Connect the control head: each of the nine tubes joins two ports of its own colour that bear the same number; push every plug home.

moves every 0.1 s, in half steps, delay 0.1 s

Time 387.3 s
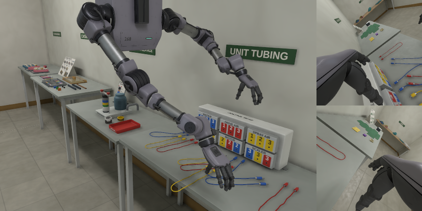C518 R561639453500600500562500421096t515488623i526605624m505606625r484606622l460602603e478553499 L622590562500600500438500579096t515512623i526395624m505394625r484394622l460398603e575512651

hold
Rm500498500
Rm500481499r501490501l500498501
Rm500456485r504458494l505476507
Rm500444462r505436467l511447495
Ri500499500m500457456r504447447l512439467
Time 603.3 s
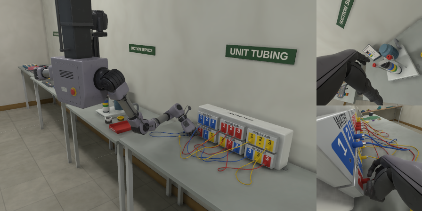C518 R568669626557577529525518405004t515533608i522560609m505543572r489540566l473537558e474640585 L365605750479594527451514414096t515512623i526395624m505394625r484394622l460398603e289578682

R481412489496482502500r500500499
R485420497493474503500t499501500
R483456500491468503500
R474494502489464505500
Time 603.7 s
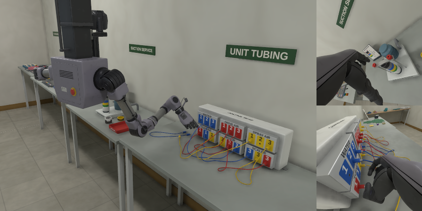C518 R563653624552578534536516408010t516529608i522563609m505544574r489540566l473538559e472642581 L365605750479594527451514414096t515512623i526395624m505394625r484394622l460398603e289578682

R471520504491464503500
R471526504491464503500
R471528504492464504500
R472526505492464504500
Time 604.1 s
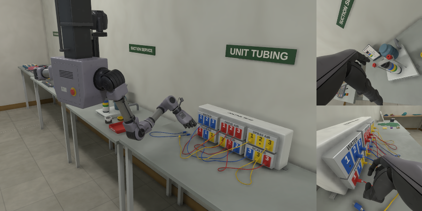C518 R557655625541582540558511419009t516529609i522563609m505544574r489540566l473538559e468645575 L365605750478594527451514414096t515512623i526395624m505394625r484394622l460398603e289578682

R471526504492464504500
R471526504492464504500
R471526504492464504500
R471526504491464503500
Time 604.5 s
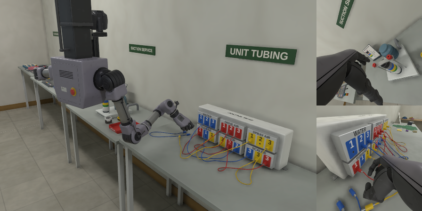C518 R551660626527586544576509436009t516529609i522563609m505544574r489540566l473538559e463647569 L365605750478594527451514414096t515512623i526395624m505394625r484394622l460398603e289578682

R472526505491462503500
R472526505492464504500
R471526504492464504500
R473528504492466504500
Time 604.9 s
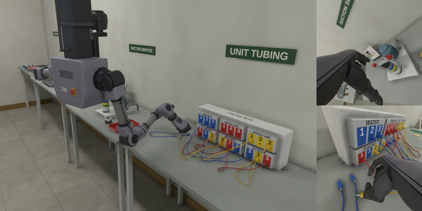C518 R544666627513589543590508457009t516529609i522563609m505544574r489540566l473538559e460649563 L365605750478594527451514414096t515512623i526395624m505394625r484394622l460398603e289578682

R481538504493476503500
R489544502497486501500
R494534501
R498516499
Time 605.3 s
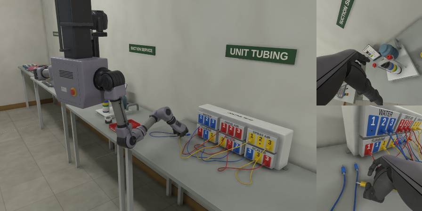C518 R540673628504591541596508474009t516529609i522563609m505544574r489540566l473538559e457649559 L365605750479594527451514414096t515512623i526395624m505394625r484394622l460398603e289578682

R502502501500500500500
R502500501
hold
hold
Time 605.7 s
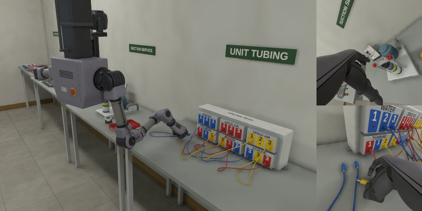C518 R540675628503591541596508475009t516529609i522563609m505544574r489540566l473538559e456649559 L365605750479594528451514414096t515512623i526395624m505394625r484394622l460398603e289578682

R499510502
R499520504
R498528506
R498524506
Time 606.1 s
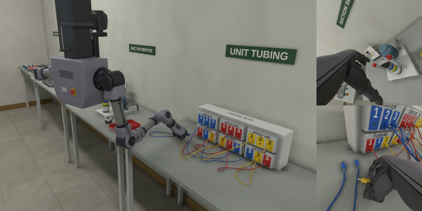C518 R539678628503591541596508475009t516529609i522563609m505544574r489540566l473538559e456650559 L365605750479594527451514414096t515512623i526395624m505394625r484394622l460398603e289578682

R501516503
hold
R500502500
Rt500501500i500499500
Rt500504500i500496500
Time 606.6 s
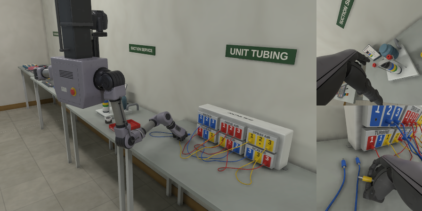C518 R539681629504591541596508475009t516530608i522563609m505544574r489540566l473538559e455650559 L365605750479594528451514414096t515512623i526395624m505394625r484394622l460398603e289578682

Ri500496500
Ri500496500
Rt499503500i499496500
Ri499495500
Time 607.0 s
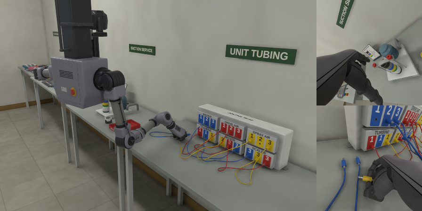C518 R539681629503591541596508475004t516533608i522559609m505544574r489540566l473538559e455650559 L365605750479594527451514414096t515512623i526395624m505394625r484394622l460398603e289578682

Rt500500499i500498499
Rt501504498i500495497m500500498r500500497l500500498
Rt501508496i499492494m500500497
Rt501506498i500495497m500500497r500500497l500500497
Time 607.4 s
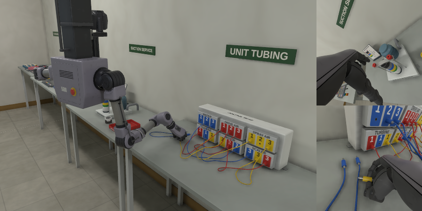C518 R539681629503591541596508475002t516533607i522557609m505544573r489540565l473538558e455650559 L365605750479594527451514414096t515512623i526395624m505394625r484394622l460398603e289578682

R501496498t500504499i499496499m500500497r500500497
R501478488m500500497r500500497l500500498
R502456479500504500500m500500497r500500497l500500498
R507438486500514500500m500500497r500500497l500500498
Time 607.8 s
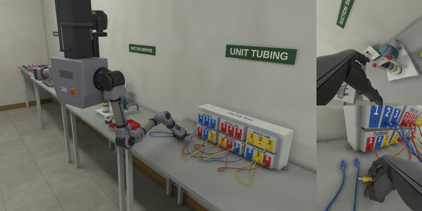C518 R539678628504591541596508474002t515533608i522557610m505544569r489540561l473538556e455650559 L365605750479594528451514414096t515512623i526395624m505394625r484394622l460398603e289578682

R513428502502526501500t502505498i500496497m500500497l500501498
R516424516502534501500t502506498i500494497m500500497r500501497l500501498
R518428519503534499500t502507497i500493496m500500497l500501498
R518430517501534498500t502508497m500500497l500501498
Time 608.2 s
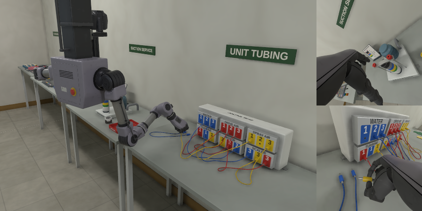C518 R542664628511591540590508457002t515534608i522557609m505544565r488541558l473539553e459649564 L365605751479594528451514414096t515512623i526395624m505394625r484394622l460398603e289578682

R519428515501536498500t501505499i499496498m500501498r500501499
R518428517500536500500t502506498i500495497l500501499
R518432517502534501500t502505499i500496498m500501499r500501499l500501499
R514444514502526501500t502505498r500501499
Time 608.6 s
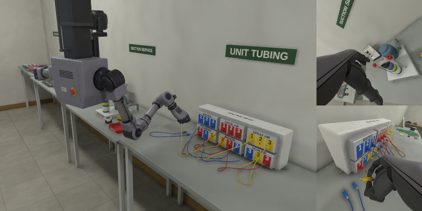C518 R546649631521590537577508436002t515534608i522557609m505545563r488542556l472540551e463645579 L365605750478594528451514414096t515512623i526395624m505394625r484394622l460398603e289578682

R511458509500520500500t501504498
R505478503498512499500
R502492501
hold
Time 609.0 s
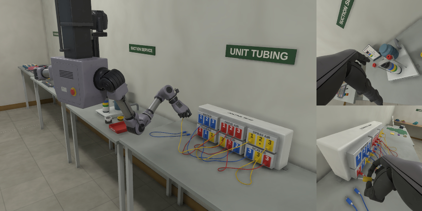C518 R548642632526590535568509427003t515533608i522557609m505545562r488543556l472540551e467641589 L365605750478594528451514414096t515512623i526395624m505394625r484394622l460398603e289578682

hold
B500499499
B501491495
R500500500 B503476488
B504460479
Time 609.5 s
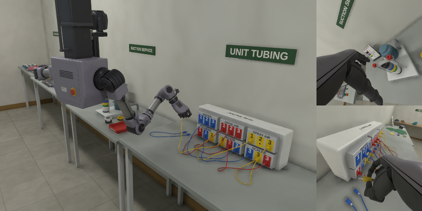C518 R549642631526590535568509427003t515533608i522557609m505545562r488543556l472540551e468641588 L366605750478594528450514414096t515512623i526395624m505394625r484394622l460398603e290578682

B505449473
B505444470
B505447472
B505456477
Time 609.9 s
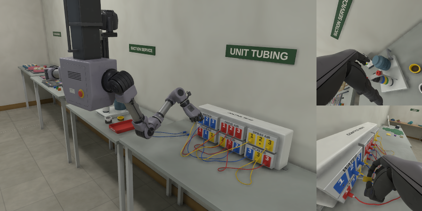C518 R569641610529590533562508422003t515533608i522557609m505545562r488543556l472540551e484641573 L394605741481594529445514418096t515512623i526395624m505394625r484394622l460398603e313578679

B504471484
hold
hold
hold
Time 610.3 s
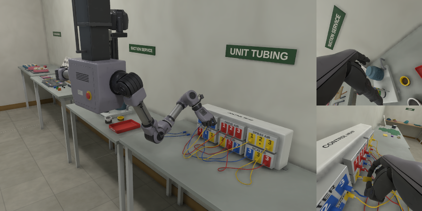C518 R582641594530590531559508419003t515533608i522557609m505545562r488543556l472540551e496641561 L414606734482594530441514421096t515512623i526395624m505394625r484394622l460398603e330578676

hold
hold
hold
hold
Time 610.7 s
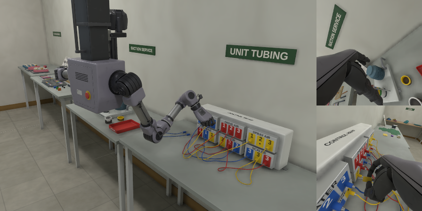C518 R581641595530590531559508419003t515533608i522557609m505545562r488543556l472540551e495641562 L413605734482594530441514421096t515512623i526395624m505394625r484394622l460398603e329578676

R518500476500502500500
R541500450500504500500
R560500425501506498500
R569500416501508498500
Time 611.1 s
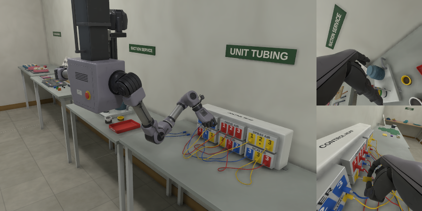C518 R584642591530590531558509419003t515533608i522557609m505545562r488543556l472540551e499641557 L412605735482594530441514421096t515512623i526395624m505394625r484394622l460398603e329578676

R572502411501508498500t502505498
R572500411500508500500t502507497i499495497
R572500411500508500500t502508497i499494497
R573500409501508498500t502509496i499493496
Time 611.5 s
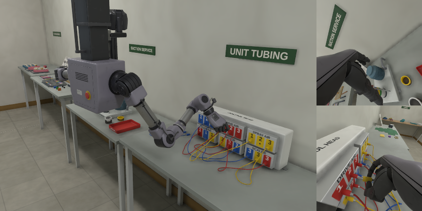C518 R599642573533590530553509416002t516533608i522557609m505545562r488543556l472540551e512637537 L413605734482594530441514421096t515512623i526395624m505394625r484394622l460398603e329579676

R573500409501508498500t502509496i499492496
R571502413501508498500t502510495i499491495
R571506413501508498500
R571512413501506498500t503511495i499490495
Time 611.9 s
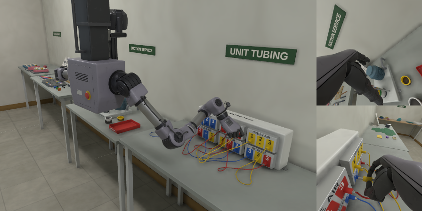C518 R614642554535589529548509413002t515534608i522556609m505545562r488543556l472540551e521628519 L413605734482594530441514421096t515512623i526395624m505394625r484394622l460398603e329579676

R567522422499506497500
R561532438499506497500
R552536472
R543528505500502500500
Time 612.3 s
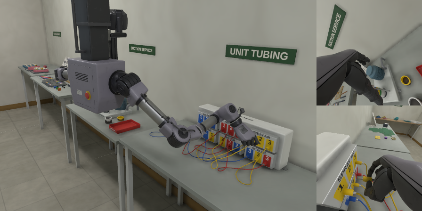C518 R628646538537589528544509411001t515534608i522556609m505545562r488543556l472540551e526621512 L413605734482594530441514421096t515512623i526395624m505394625r484394622l460398603e329578676

R527518518
hold
Rt503509496i500491495
Rt502506498i499494497
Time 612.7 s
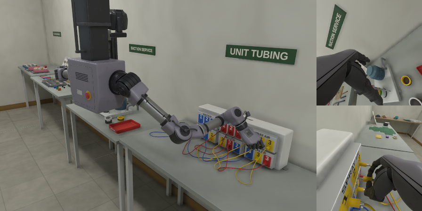C518 R634650539537589528543510410001t515534608i522556609m505545562r488543556l472540551e529621519 L413605735482594530441514421096t515512623i526395624m505394625r484394622l460398603e329578676

Rt502505498i499495498
R501500503
hold
hold
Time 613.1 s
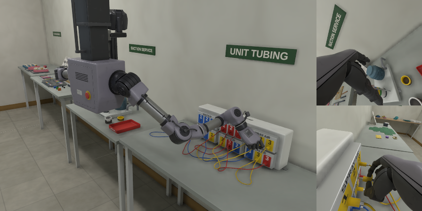C518 R634650539537589527544509410002t516534608i522557610m505545562r488543556l472540551e529621520 L413605735482594530441514421096t515512623i526395624m505394625r484394622l460398603e329578676

R504500505500504500500
R506502509500508500500
R509502511
R511500509500504500500
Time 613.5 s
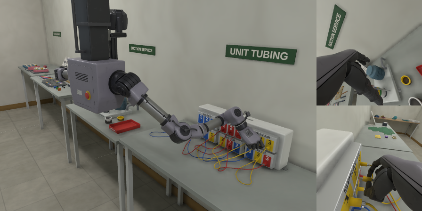C518 R634650540538589526541509409002t516534608i522557610m505545562r488543556l472540551e529621522 L413605734482594530441514421096t515512623i526395624m505394625r484394622l460398603e329578676

R508498506
hold
R502500504
Rt502507497i499493496
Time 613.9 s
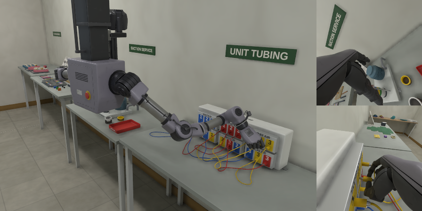C518 R636650541538589526539509409002t516534608i522557610m505545562r488543556l472540551e530621526 L413605734482594530441514421096t515512623i526395624m505394625r484394622l460398603e329578676

Rt502508496
Rt502509496i499491495
Rt503513494i499488493m500499501r500500501l500500501
R507496504503502495500t505523487i499480485m500499502
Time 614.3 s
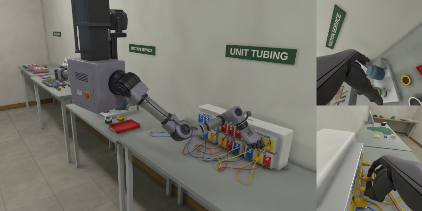C518 R636651541538589526539509409002t516534608i522556609m505545562r488543556l472540551e530621526 L413605734482594530441514421096t515512623i526395624m505394625r484394622l460398603e329578676

R509494508507508490500t507531479i498473476
R510490514509514489500m500501500
R512488522511516488500t508530479i498472476
R515486527512516486500r500500499l500500499
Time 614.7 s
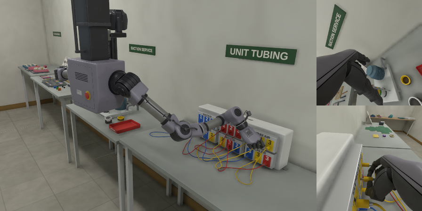C518 R637650541544586526535511407000t513537608i522557609m505545564r488543556l472540552e530621527 L412605734482594530441514421096t515512623i526395624m505394625r484394622l460398603e329578676

R514486529512514486500t509529479i498470475m500500499
R518484531514512486500
R521484533513508487500
R521484533509502489500
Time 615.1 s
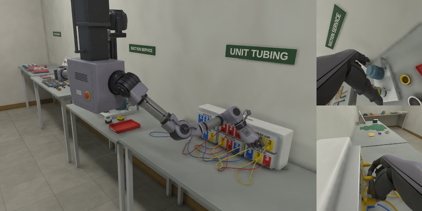C518 R638649544553580527525515404000t510542606i522560610m505545563r488543556l472540551e530622530 L412606734482594530441514421096t515512623i526395624m505394625r484394622l460398603e329578676

R522484532i497466473
R520484531
hold
hold
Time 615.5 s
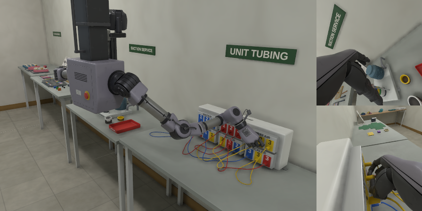C518 R639649545556578528523518404000t508545606i522562610m505545563r488543556l472540551e530621532 L412606733482594530441514421096t515512623i526395624m505394625r484394622l460398603e329578676

R509492511t512519485i498468477m500499501r500500501l500500501
R501500498t508507495i498479488m500499504r500498504l500499504
R497502493t505491501i500496497m500498508r500498508l501497506
R491498492t507492502i500496499m500500508r500500507l500499505
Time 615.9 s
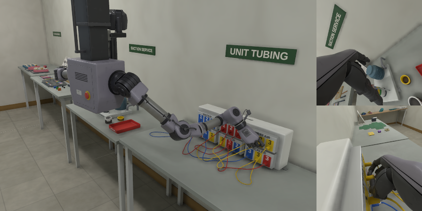C518 R639649545557577529524518405000t508544606i522561610m505545564r488542557l472540552e529622529 L412605734482594530441514421096t515512623i526395624m505394625r484394622l460398603e329578676

R477486487t508490502i500501499m500500508r500499507l500499505
R462474477499500502500t505490502i500503500m500500507r500499506
R454470469493496507500t501494501i500503499m500500503r500499503
R455474467488490514500r500499500
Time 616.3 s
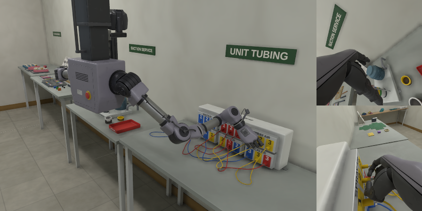C518 R635646542557577529525518405005t516532608i522561610m505544574r489540566l473538558e527623521 L413605735482594530441514421096t515512623i526395624m505394625r484394622l460398603e329578676

R464482471485486519500i500501500m500500499r500500499
R471492475483486522500r500500499
R477498480484488520500i500499500
R483500486487490515500
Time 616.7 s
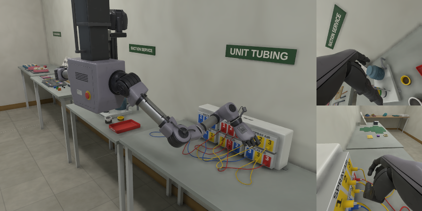C518 R626643535543587525531511406009t516529609i522564610m505544574r489540566l473538559e527620510 L413605734482594530441514421096t515512623i526395624m505394625r484394622l460398603e329578676

R491500492492494509500
hold
hold
hold
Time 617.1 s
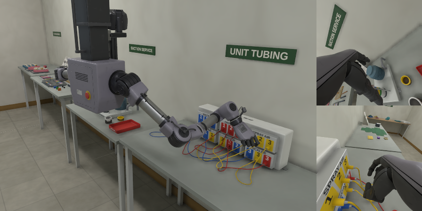C518 R624643533538590522534508406009t516529609i522563610m505544574r489540566l473538559e527620509 L413605734482594530441514421096t515512623i526395624m505394625r484394622l460398603e329578676

hold
B500505501
B500516504
B500532508
B500546511
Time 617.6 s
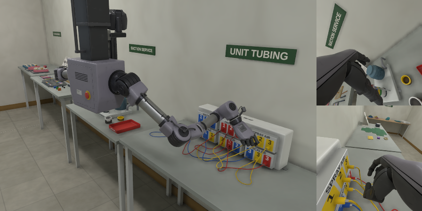C518 R623642535538590522535508407009t516529609i522563610m505544574r489540566l473538559e525620511 L411606735482594530441514420096t515512623i526395624m505394625r484394622l460398603e327578677

B500555512
R495502504 B500555512
B500547511
B500533508
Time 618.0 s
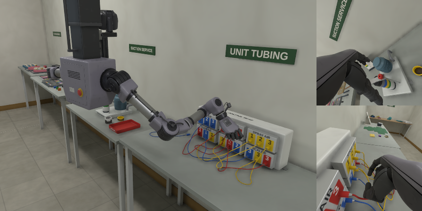C518 R608643557537590523538508408009t516529609i522563610m505544574r489540566l473538559e512620529 L389605750481594529444514419096t515512623i526395624m505394625r484394622l460398603e308578688

B500516504
hold
hold
hold
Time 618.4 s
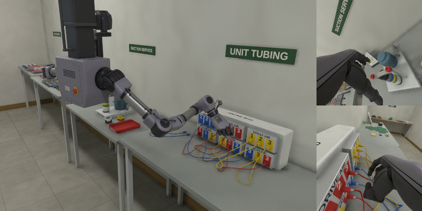C518 R602643566537590524539508408009t516529609i522563610m505544574r489540566l473538559e506620537 L380605756481594529445514418096t515512623i526395624m505394625r484394622l460398603e300579693

hold
hold
hold
R486500522
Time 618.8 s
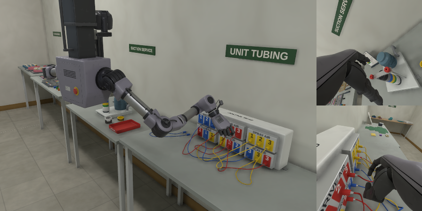C518 R602643566537590524539508408009t516529609i522563610m505544574r489540566l473538559e506620536 L381605755480594529445514418096t515512623i526395624m505394625r484394622l460398603e300578693

R465500549500502500500
R447502572500504500500
R440502582499504502500
R435502589499504502500
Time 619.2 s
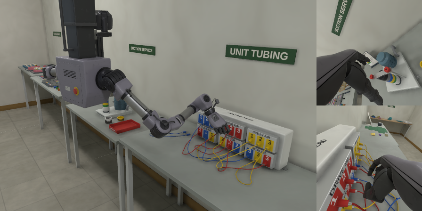C518 R596643574537590523538508408009t516529609i522563610m505544574r489540566l473538559e504624543 L381605755480594529445514418096t515512623i526395624m505394625r484394622l460398603e300578693

R435502589499504502500
R435502589499504502500
R435500589501504503500
R436502592501504503500
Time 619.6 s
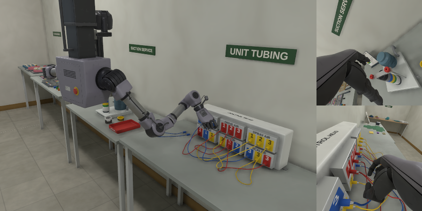C518 R583643592537590521535508407009t516529609i522563610m505544574r489540566l473538559e496633562 L381605755480594529445514418096t515512623i526395624m505394625r484394622l460398603e300578693

R437502590500506500500
R437510590
R440522585499504502500
R449544579
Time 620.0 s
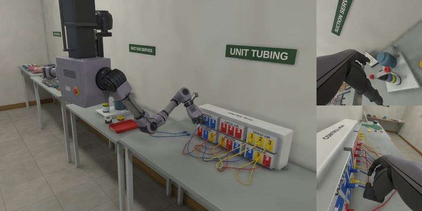C518 R570644611537591520532508405009t516529609i522563610m505544574r489540566l473538559e486636582 L381605756480594529445514418096t515512623i526395624m505394625r484394622l460398603e300578693

R457564575502504501500
R459576571
R462578568500502500500
R465578566499502502500
